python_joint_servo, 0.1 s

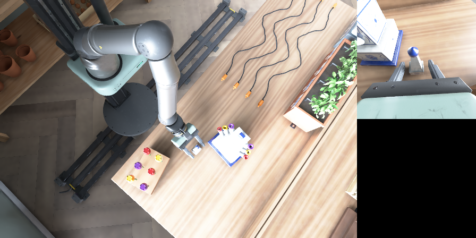R joints -14 49 -17 126 -4 -43 17, 595 -18 23, 76 -5 -64, -6 -100 0, 62. Torso joints 541. Base. Camera 632 -172 1038, -18 20 -96, 77 64 -1
arm.servo_j([-0.246, 0.857, -0.291, 2.197, -0.077, -0.758, 0.299])
arm.gripper.move(0.062)
torso.move(0.541)
base.move(0.000, 0.000, 0.000)

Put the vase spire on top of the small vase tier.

arm.gripper.move(0.022)
